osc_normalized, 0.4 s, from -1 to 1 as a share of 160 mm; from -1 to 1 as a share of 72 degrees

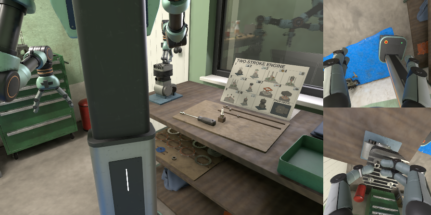R 637 -392 240, 0 0 -100, -75 66 0, 13, tips 0 -16 130, 12 15 131, -12 14 130. L 276 257 166, -1 0 -100, 0 -100 0, 126, tips 0 75 145, 12 -74 147, -12 -74 147. Base. Camera -727 12 540, 89 -23 -40, -26 -97 -2

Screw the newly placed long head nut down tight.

[-0.008, 0.006, -0.001, -0.001, 0.001, 0.176, 0.97, 0.000, 0.029, 0.005, 0.000, -0.027, -0.003, 0.000, -0.051, 0.001, 0.000, 0.000, 0.000, 0.000, 0.000, 0.000, -1.00, 0.000, 0.000, 0.000, 0.000, 0.000, 0.000, 0.000, 0.000, 0.000, 0.000, 0.000, 0.000]
